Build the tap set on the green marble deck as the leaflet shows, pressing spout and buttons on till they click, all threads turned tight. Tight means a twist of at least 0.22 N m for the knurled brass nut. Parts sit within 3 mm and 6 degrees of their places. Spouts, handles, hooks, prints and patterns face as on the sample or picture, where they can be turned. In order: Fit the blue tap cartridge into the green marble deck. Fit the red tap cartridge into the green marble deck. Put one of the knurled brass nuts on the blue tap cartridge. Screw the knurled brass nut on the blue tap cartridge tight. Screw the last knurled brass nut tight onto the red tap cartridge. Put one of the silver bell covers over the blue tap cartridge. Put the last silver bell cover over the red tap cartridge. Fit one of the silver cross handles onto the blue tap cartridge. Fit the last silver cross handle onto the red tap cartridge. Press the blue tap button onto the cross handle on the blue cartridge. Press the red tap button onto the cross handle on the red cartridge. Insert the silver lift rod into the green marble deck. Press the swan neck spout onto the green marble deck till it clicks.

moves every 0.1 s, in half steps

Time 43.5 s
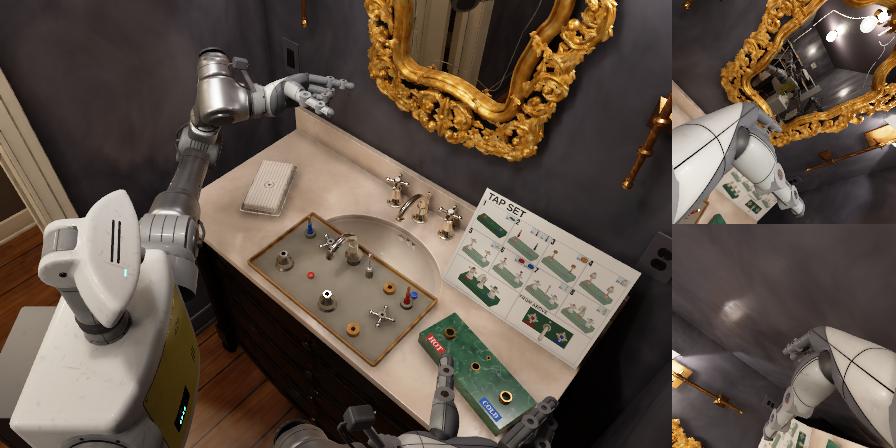C548 R546650322551513585586503448103t509490633i525612635m507613635r489613631e505727263 L502658476593500463464477410074t509510633i517388634m506453581r490457571e415718513

L515532465453524498500e483528493
L514536460437528500500e478532491
L511538457422532501500e472538487
L508536459405532502500e469544484
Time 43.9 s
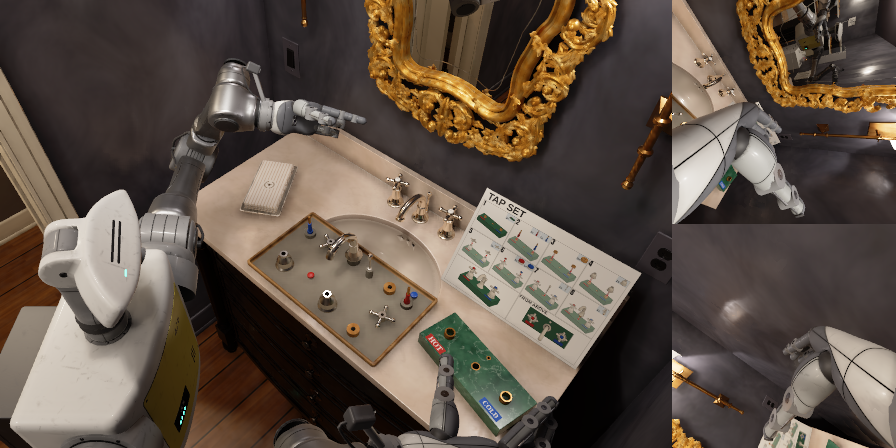C548 R546651322551514585586503448103t509490633i525612635m507613635r489613631e505727263 L505664468585482451450443435074t509510633i517388634m506453581r490457571e410725511

L504534466387532507500e464548481
L501532477371530513500e457550476
L497528495357528517500e448550472
L497526518345524522500e443550468
